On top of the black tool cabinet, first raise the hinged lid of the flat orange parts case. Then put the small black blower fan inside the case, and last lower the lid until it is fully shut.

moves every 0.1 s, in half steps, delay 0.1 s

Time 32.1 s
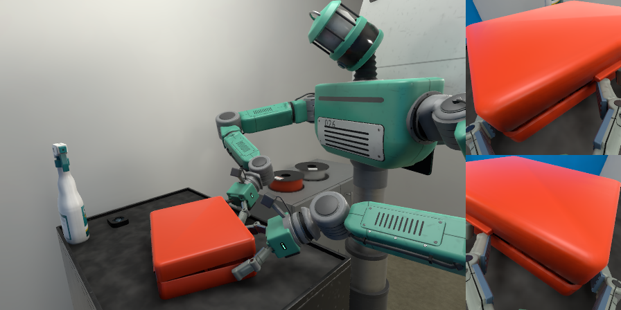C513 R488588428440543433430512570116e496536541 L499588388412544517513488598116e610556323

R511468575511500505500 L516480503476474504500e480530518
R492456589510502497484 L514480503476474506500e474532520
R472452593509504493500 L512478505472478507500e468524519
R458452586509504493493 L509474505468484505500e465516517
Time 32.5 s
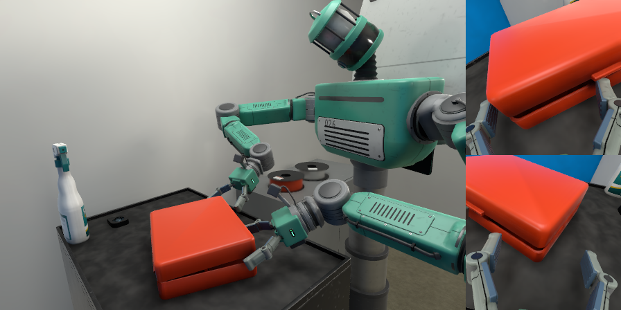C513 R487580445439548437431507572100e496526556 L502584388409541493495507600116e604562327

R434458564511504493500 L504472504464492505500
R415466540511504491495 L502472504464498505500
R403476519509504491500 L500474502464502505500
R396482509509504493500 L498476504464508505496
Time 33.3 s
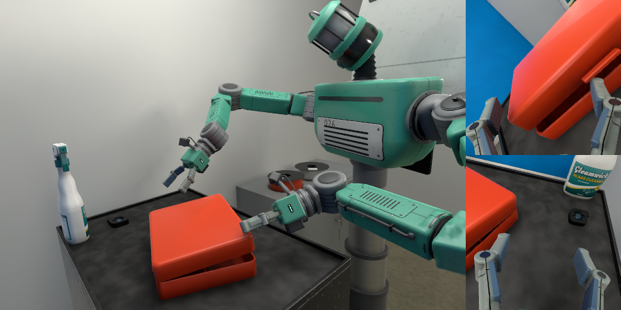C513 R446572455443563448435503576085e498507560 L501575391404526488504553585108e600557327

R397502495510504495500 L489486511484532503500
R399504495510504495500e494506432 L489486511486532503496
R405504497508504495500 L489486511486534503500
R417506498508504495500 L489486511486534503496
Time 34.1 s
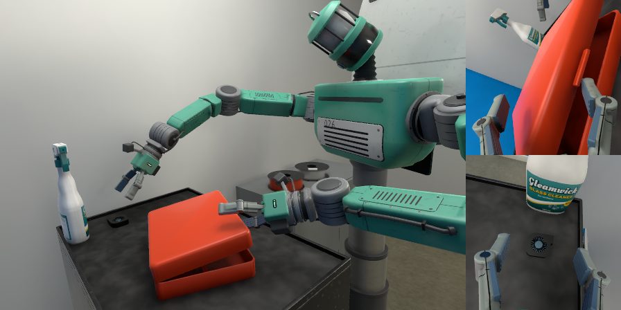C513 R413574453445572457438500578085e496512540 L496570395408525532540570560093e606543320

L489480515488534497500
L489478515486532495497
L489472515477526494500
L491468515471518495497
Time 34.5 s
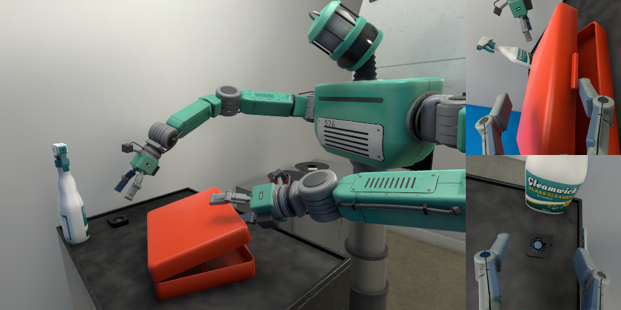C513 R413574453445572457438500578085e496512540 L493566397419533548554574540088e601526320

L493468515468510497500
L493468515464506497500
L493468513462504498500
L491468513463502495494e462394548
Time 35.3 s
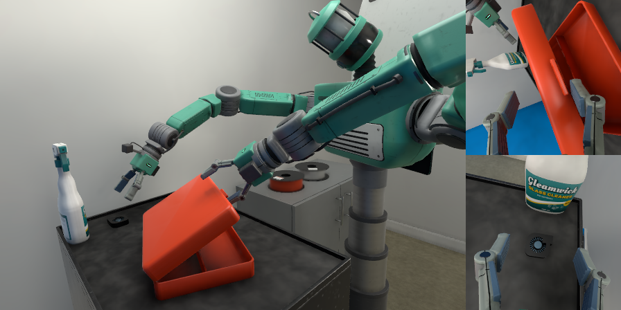C513 R413574453445572457438500578085e496512540 L488553401424559527561579498071e587479340

L461452496486472483500
L457456494488470483494
L451462490488468483500e463428640
L445466491491466485495e456478590
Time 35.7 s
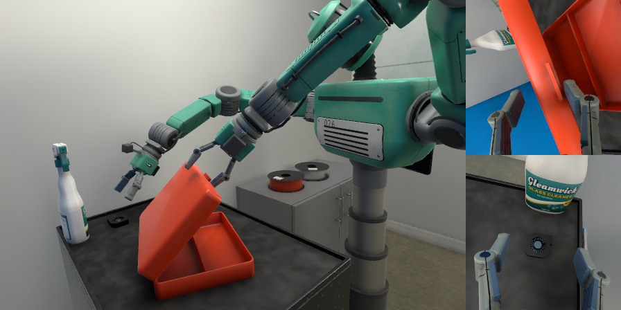C513 R413574453445572457438500578085e496512540 L478544399429570505571571505057e582458369

L439472490493468485500e448518543
L436482486495472484495
L432486482497474486500
L430490482499476488495
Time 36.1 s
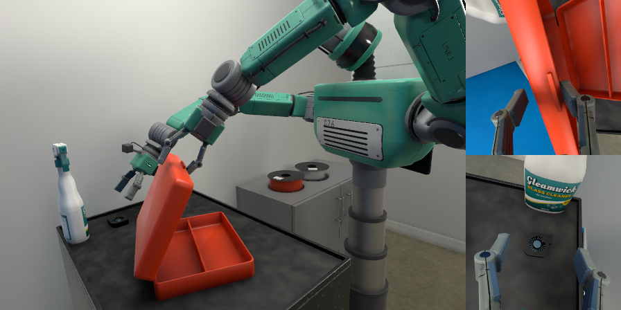C513 R413574453445572457438500578085e496512540 L463539396439578486576563518047e570463376

L430492484499484492500
L428496484500492496496
L430500480
L436504480502500500500
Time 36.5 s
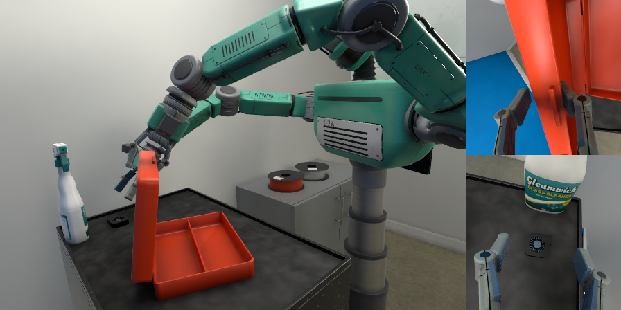C513 R413574453445572457438500578085e496512540 L446539393444581482577558524038e558476380

L446506479
L454508482500500500497
L466508485
L477506490500500500500
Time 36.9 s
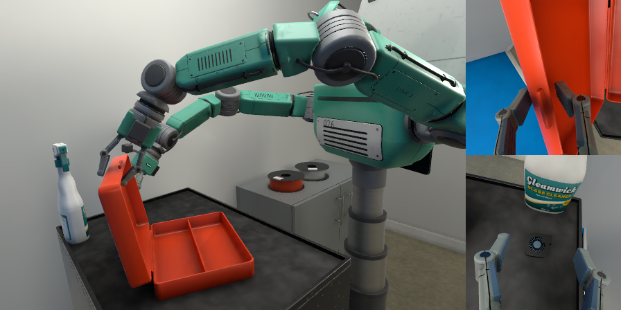C513 R413574453445572457438500578085e496511540 L435542389446582483578557525035e549488384

L489502495
L500498498
hold
hold
hold
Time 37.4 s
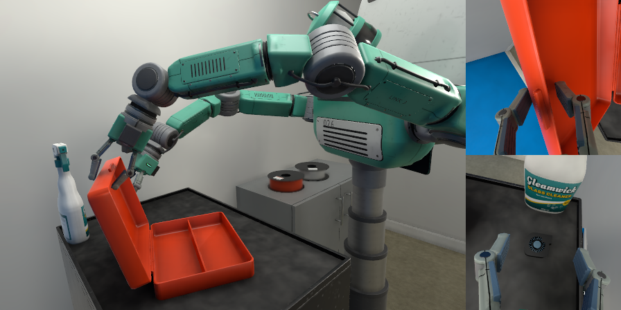C513 R413574453445572457438500578085e496511540 L433542388446582483578557525035e548491385

hold
R506496495 L508496497
L510496495
hold
L506498499
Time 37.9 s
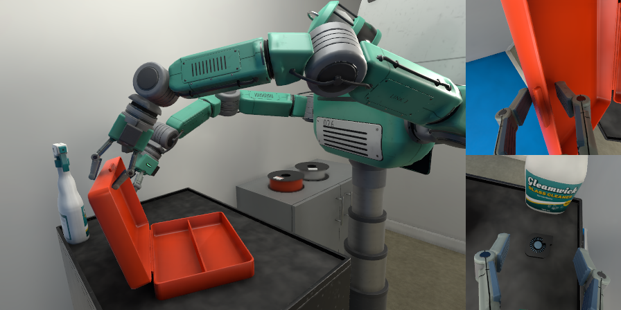C513 R413574453445572457438500578085e496511540 L434542387446582483578557525035e548491384

hold
R506496499500500500497
R502504496
R497516494500502500494
R491536487
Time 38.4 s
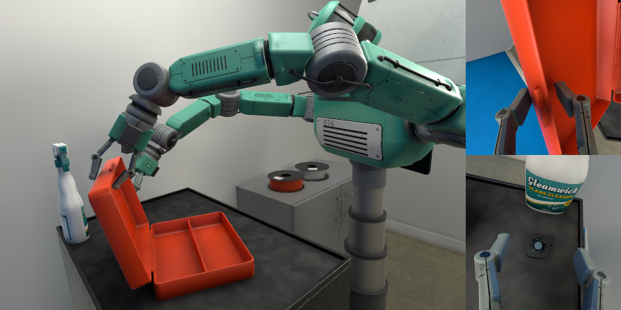C513 R413576452445572457438500579081e496513538 L434542388446582483578557525035e548491384

R482552482500502500495
R480558482
R485554485500502500500
R491542489
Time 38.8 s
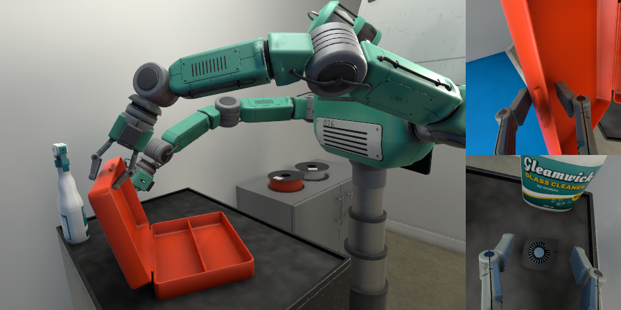C513 R408588448445572458439500579076e497525529 L433542388446582483578557525035e548491384

R497528494
R502512498
hold
R506496501
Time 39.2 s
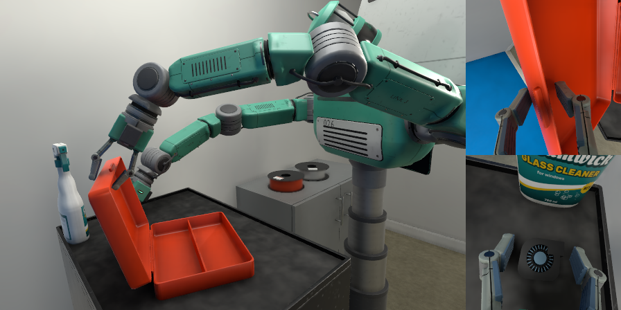C513 R406593447445572458439500580076e497529526 L434542388446582483578557525035e548491384

R508496501500500502465
hold
R506494501
hold
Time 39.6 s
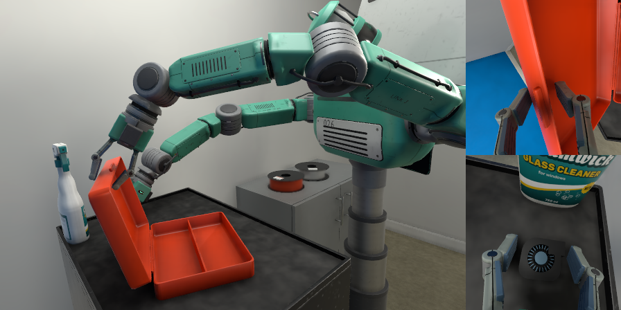C513 R407593447445572458439500579054e497529526 L434542388446582483578557525035e548491384

hold
hold
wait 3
R506490501
R506482503
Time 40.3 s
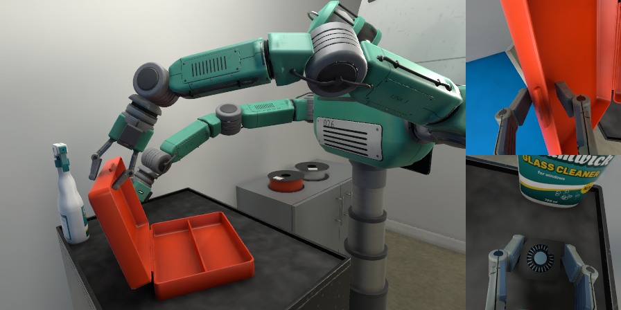C513 R407592447445572458439500580054e497528526 L434542388446582483578557525035e548491384

R508468503
R512454505
R515446507500500500500
R517446508
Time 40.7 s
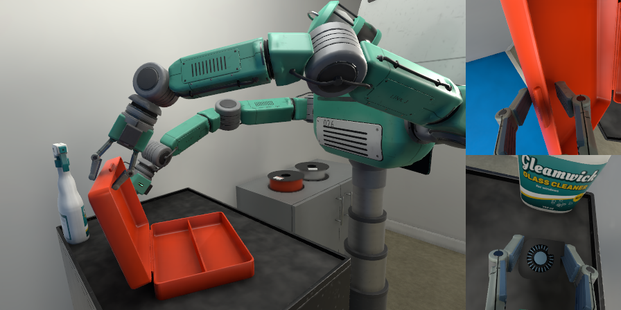C513 R408584448444572458439500580054e496522530 L434542388446582483578557525035e548491384

R517456508
R512468505
R508482503
hold
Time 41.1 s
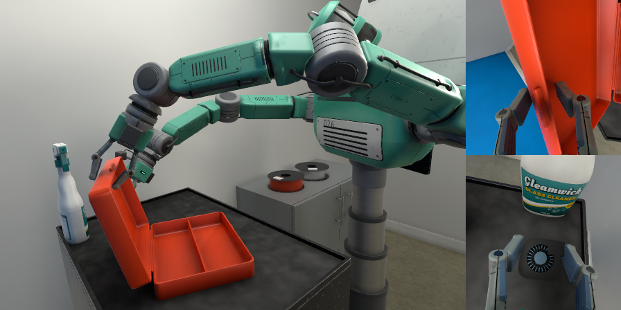C513 R409578450445572458439500580054e496517533 L434542388446582483578557525035e548491384

hold
R516494499
R534492499500502500500
R558488499500504500500
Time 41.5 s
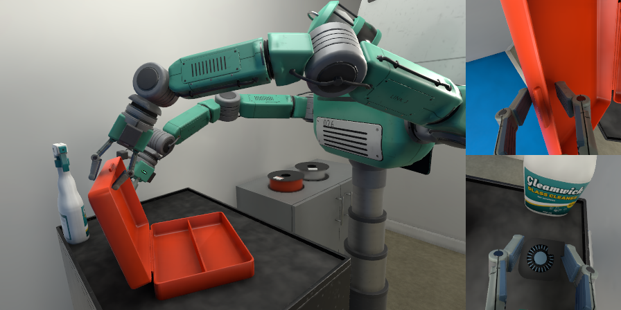C513 R412577449444572458440500580054e496514535 L433542388446582483578557525035e548491384

R580488499500506500500
R598486497500506500500
R606486494500506498500
R605488488502508498500
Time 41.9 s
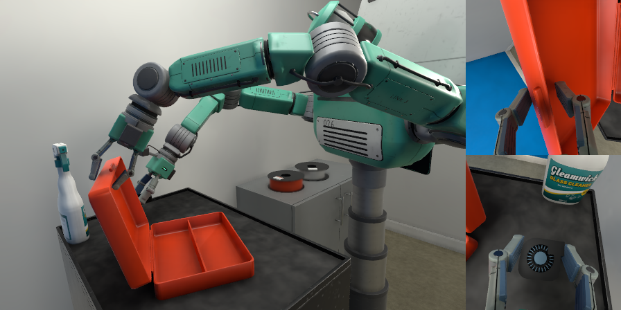C513 R432575449442571460443501582054e498502540 L434542388446582483578557525035e548491384

R604490478502508500500
R601490465502508500500
R596492455500508498500
R591494443500508498500
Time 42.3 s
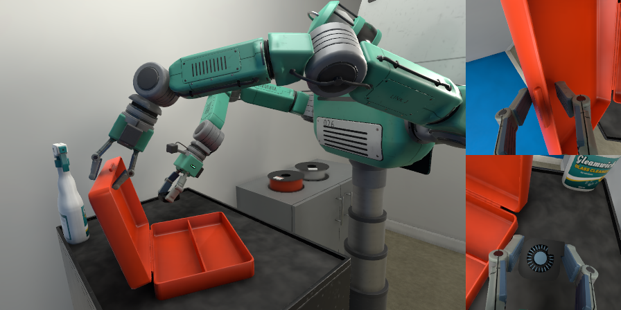C513 R453573442440572464449501586054e500496536 L434542388446582483578557525035e548491384

R584498434502508500500
R580498426502508500500
R575500425500506500500
R573500425500506500500
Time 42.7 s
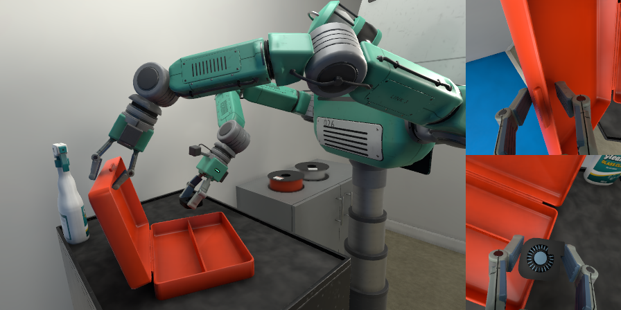C513 R470574426439572468454500589054e504496520 L434542388446582483578557525035e548491384

R568506429500506500500
R549528445
R527552465498502500500
R509562485498502500500
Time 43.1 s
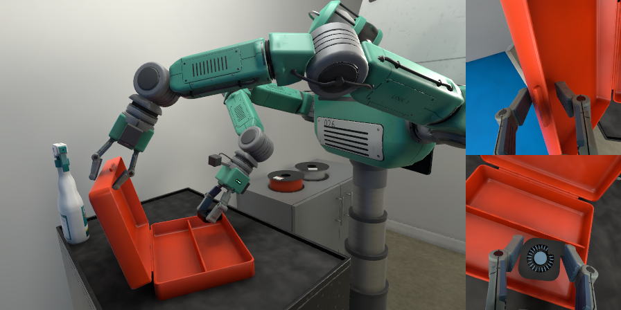C513 R481580414437572470457500590054e508501505 L434542387446582483578557525035e548491384

R498558498
R498542502
R500524504500500500511
R502510504
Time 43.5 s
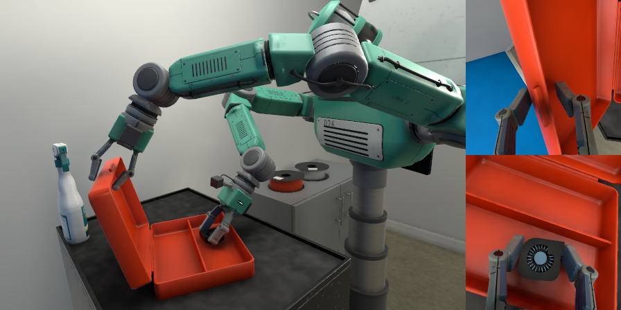C513 R481591413437572470457500590054e507508502 L434542387446582483578557525035e548491384

hold
hold
hold
hold
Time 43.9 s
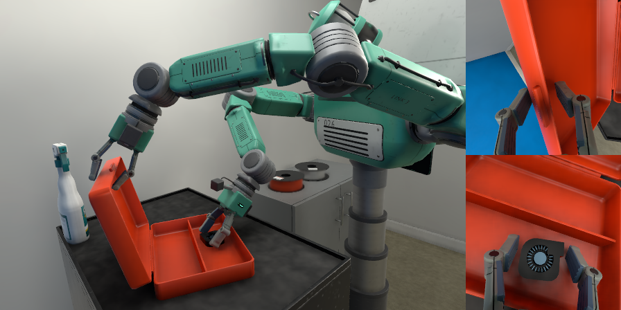C513 R481591413437572470457500590065e507509502 L434542387446582483578557525035e548491384

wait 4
R499498506
hold
hold
hold
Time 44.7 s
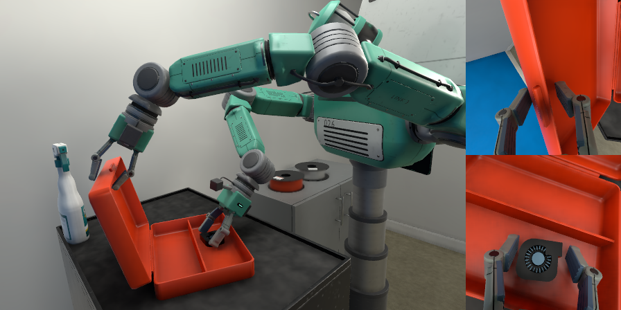C513 R480591413437572470457500590065e507509502 L434542387446582483578557525035e548491384

R502486504
R504472504
R509450505
R513434511
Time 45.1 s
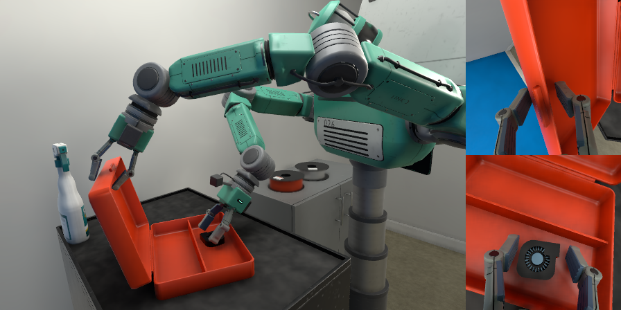C513 R481586414437572470457500590065e507505504 L434542387446582483578557525035e548491384

R514422525
R514424541
R500448566
R488474587
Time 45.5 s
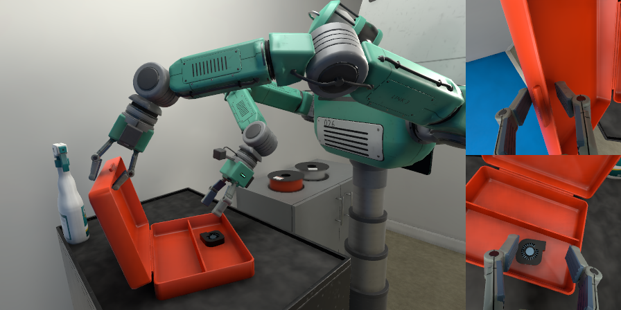C513 R483571422437572470457500590065e507494514 L434542387446582483578557525035e548491384

R481488598500500500500
R481492598
R481492598
R483490596
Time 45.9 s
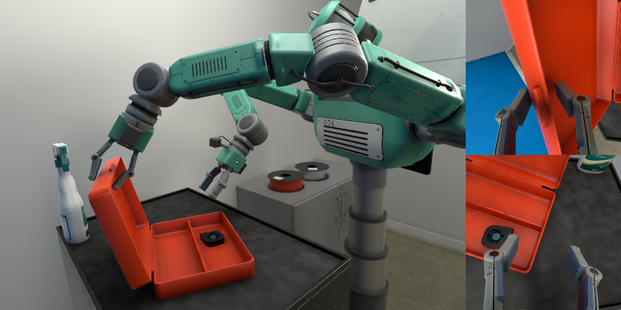C513 R478570443437572470457500590065e503490534 L434542387446582483578557525035e548491384

R484490588
R485492576
R491494553
R497496532
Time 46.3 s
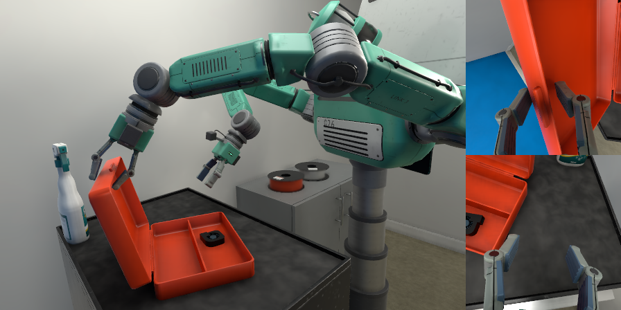C513 R475568460437572470457501590065e503488550 L434542388446582483578557525035e548491384

R499496514
hold
hold
hold
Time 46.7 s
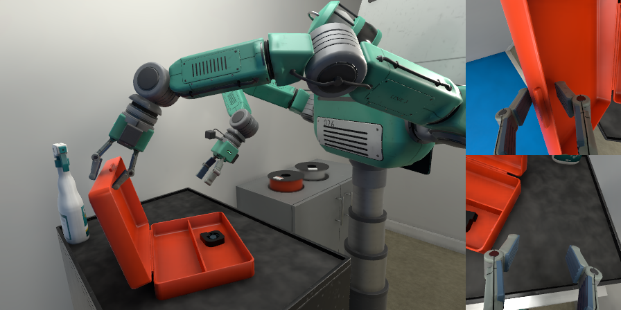C513 R475568462437572470457500590065e504488552 L434542388446582483578557525035e548491384

hold
hold
R504498496
hold
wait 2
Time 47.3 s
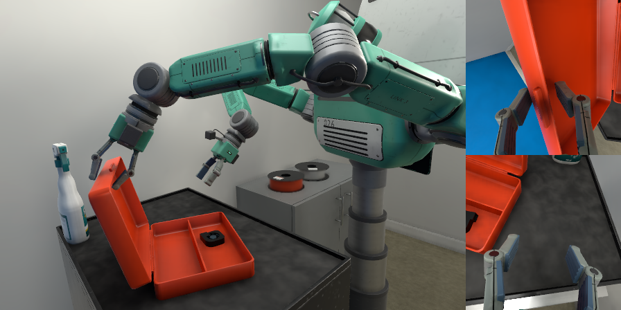C513 R475568461437572470457500590065e503488551 L434542388446582483578557525035e548491384

L514492503500500502500
L529486507500502502504
L547482514498502502500e527454485
L562482516498500504509e537442485
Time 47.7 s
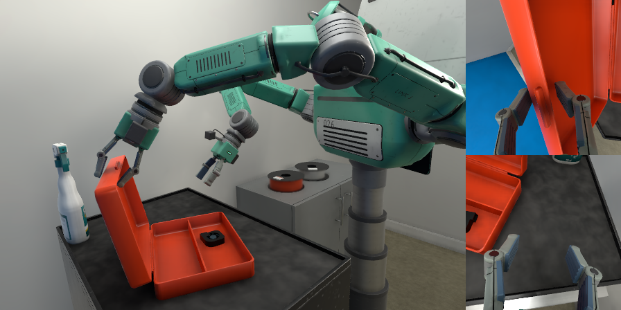C513 R474568461437572470457500590065e503488551 L439540389444581483578558524035e552484382

R504496500 L568486520e539444484
L570492518500500502512e537450489
L570498520500500502500
L574504521498500504505
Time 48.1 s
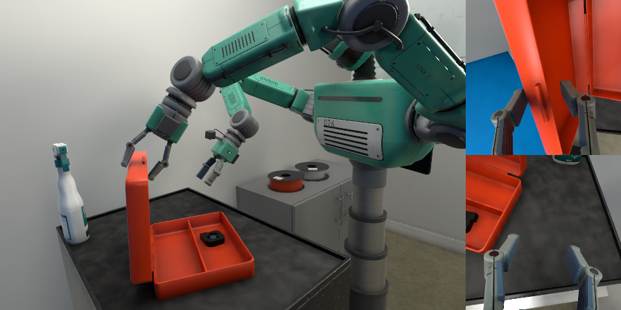C513 R475568461437572470457500590065e503488551 L453539394442580482576560524048e563470379

L578510523499500506500
L583516525497500508505
L583524525495500511500e537448551
L579532525497500512503
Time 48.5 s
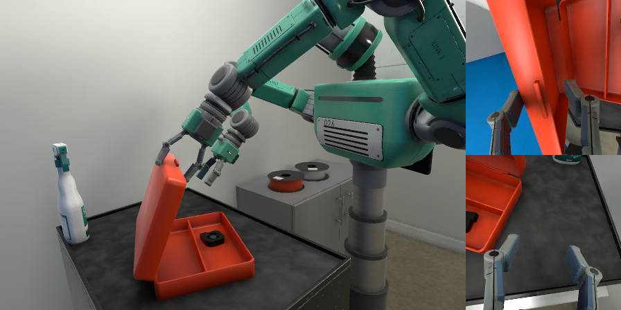C513 R475568461437572470457500590065e503488551 L471543399436575480572567521058e573457386

L574544523497500512500
L568556520497500510500e498498518
L560564515497498510500e477524472
L551568511497498512503e462540461
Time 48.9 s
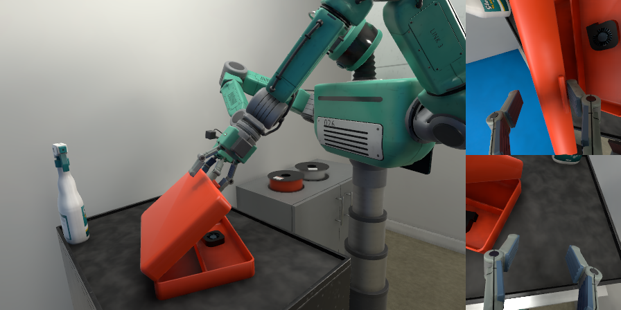C513 R475568461437572470457500590065e503488551 L485555404430568478565573520061e574454390

L543570510497500512500
L539568510497500512500
L531556509499500510500
L521544508499502506500
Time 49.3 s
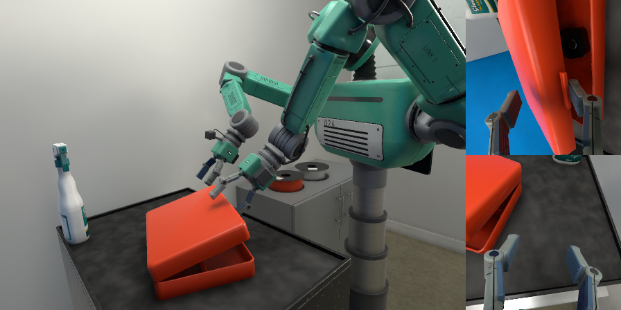C513 R475568461437572470457500590065e503488551 L493570406424561477559579518064e565465385

L514536505498500504500
L510530501
L506526501500500502500
L504524500
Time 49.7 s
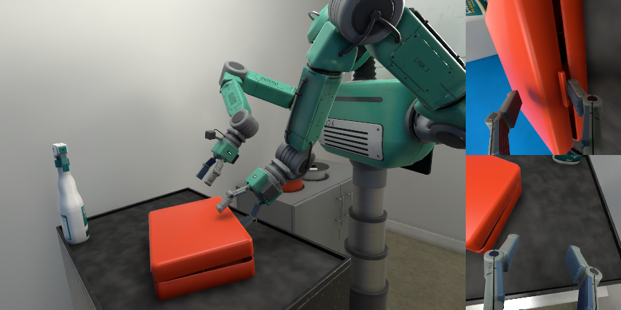C513 R475568461437572470457500590065e503488551 L495578407423559477557580518064e559471384

L504524500
L506522499
L506522499
L506530499500500498500
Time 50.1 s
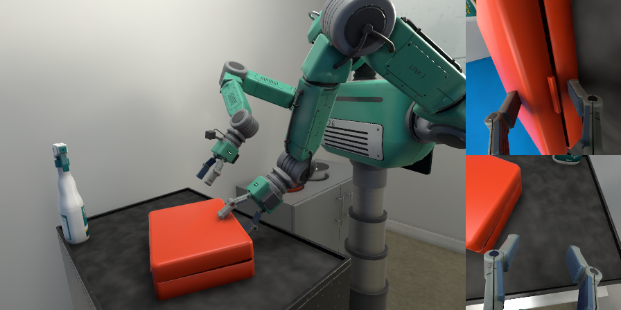C513 R475568461437572470457500590065e503488551 L496582407422558476555581517066e556476384

L506532499
L506532499
L506532499501500494497
hold
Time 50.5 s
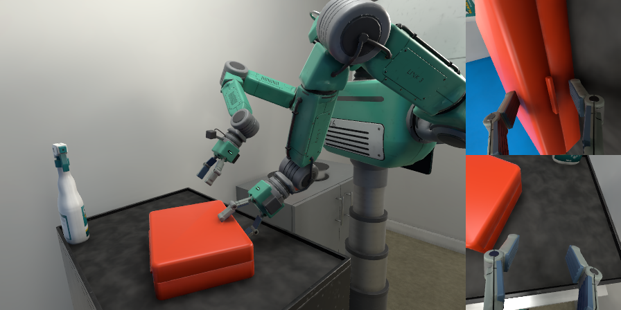C513 R475568461437572470457500590065e503488551 L496583407420554476552584516069e554479384

hold
hold
hold
hold
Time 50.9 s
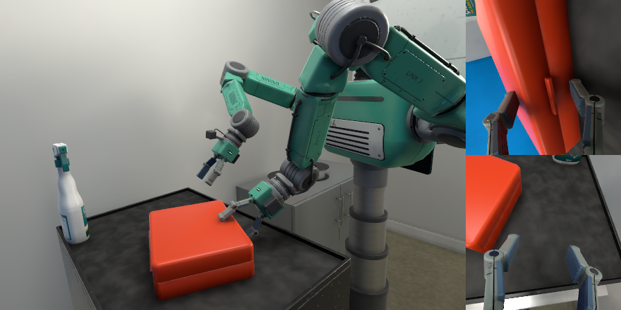C513 R475568461437572470457500590065e503488551 L496584407419554475551584516070e554479384

L506516499503500486510
L510502499505500486523
L520478500507498491500
L539468504509494493505
